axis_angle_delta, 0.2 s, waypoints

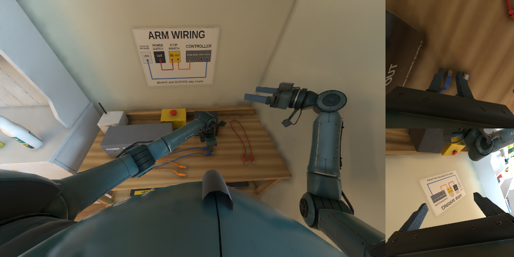R 565 -165 332, 51 83 -23, -81 55 20, 110. L 512 -29 21, 7 -16 -98, -93 -36 0, 30. Base. Camera 107 10 610, 66 9 -75, 13 -99 0

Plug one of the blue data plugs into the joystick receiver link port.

right position: 0.0 0.0 0.0
left position: 0.0 0.0 -0.6; rotation: -0.55 -0.83 -0.09 0.1
base: 0.0 0.0 0.0
